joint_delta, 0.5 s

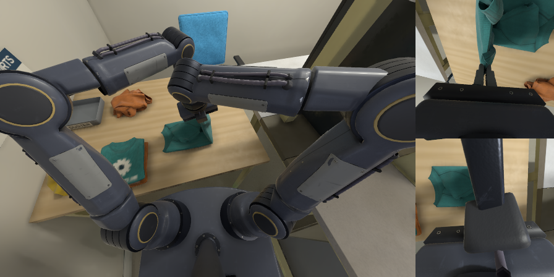R joints -33 19 22 101 -41 77 54, 376 -15 194, 35 -13 -93, 17 -96 20, 4. L joints -13 31 30 81 -37 69 -120, 508 6 193, 29 -14 -95, -16 97 -20, 4. Torso joints 387. Base. Head -5 58. Camera 41 -6 586, 53 -5 -85, -9 -100 0

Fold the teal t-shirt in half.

R393645497410453564595502 L663401521620590391378496 B500500500
